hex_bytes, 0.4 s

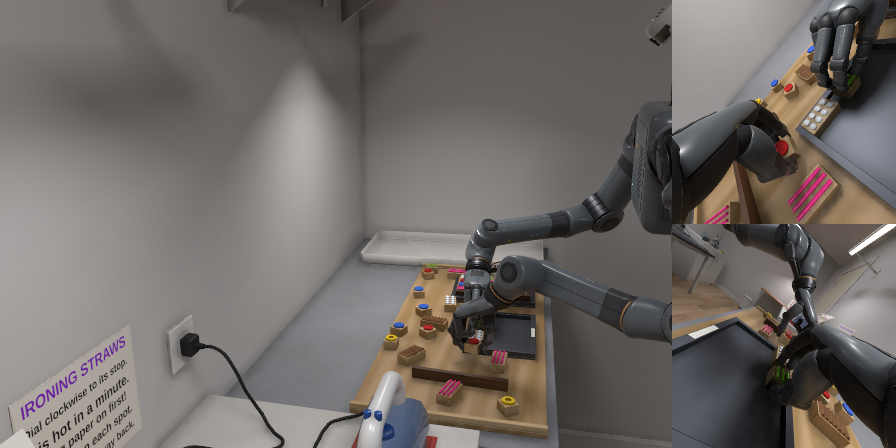R 340 661 1500, -12 89 -43, -25 -45 -86, 35, tips 16 20 123, 26 72 125, 6 73 124, -13 42 58. L 294 655 1353, 0 100 -1, 81 0 -59, 27, tips 17 -25 123, 26 -69 124, 6 -69 124, -13 -40 59. Base. Camera 709, -1 26 97, 100 3 0

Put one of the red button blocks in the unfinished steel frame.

7F48C38647D27F07F9A1A8008008008008008008008008008027F1846808803681800800800DF08007F27FC8008008008008008007FF7F37E1800800800
